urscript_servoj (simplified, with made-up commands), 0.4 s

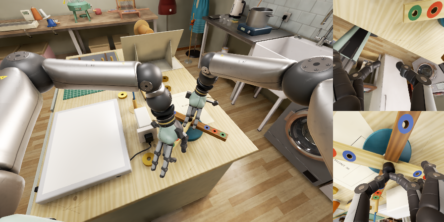R joints 100 7 -121 59 -59 31 -30, 654 -37 119, -4 20 -98, -100 2 4, 0, tips 0 -5 141, 23 79 144, 0 6 144, -23 78 145. L joints 95 30 -96 115 -66 18 -39, 397 4 173, -25 -33 -91, 80 -60 0, 35, tips 0 27 145, 23 -102 129, 0 -25 147, -23 -100 132. Torso joints 933. Base. Head 8 46. Camera 138 12 671, 68 10 -72, 14 -99 0
right: servoj([1.7391, 0.1178, -2.1059, 1.0327, -1.0329, 0.5438, -0.5269])
right: rq_move(255)
right: set_thumb([0.000, -0.005, 0.141])
right: set_index([0.023, 0.079, 0.144])
right: set_middle([0.000, 0.006, 0.144])
right: set_ring([-0.023, 0.078, 0.145])
left: servoj([1.6582, 0.5176, -1.6719, 2.0046, -1.1600, 0.3166, -0.6725])
left: rq_move(185)
left: set_thumb([0.000, 0.027, 0.145])
left: set_index([0.023, -0.102, 0.129])
left: set_middle([0.000, -0.025, 0.147])
left: set_ring([-0.023, -0.100, 0.132])
set_torso([0.933])
set_base([0.000, 0.000, 0.0000])
set_head([0.1437, 0.8034])

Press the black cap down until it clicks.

right: servoj([1.7351, 0.1212, -2.1056, 1.0374, -1.0329, 0.5420, -0.5263])
right: set_thumb([0.000, -0.014, 0.145])
right: set_index([0.023, 0.097, 0.134])
right: set_middle([0.000, 0.013, 0.146])
right: set_ring([-0.023, 0.097, 0.134])
left: servoj([1.6575, 0.5175, -1.6724, 2.0044, -1.1596, 0.3158, -0.6725])
left: rq_move(186)
left: set_thumb([0.000, 0.026, 0.145])
left: set_ring([-0.023, -0.103, 0.129])
set_base([0.000, 0.000, -0.0001])
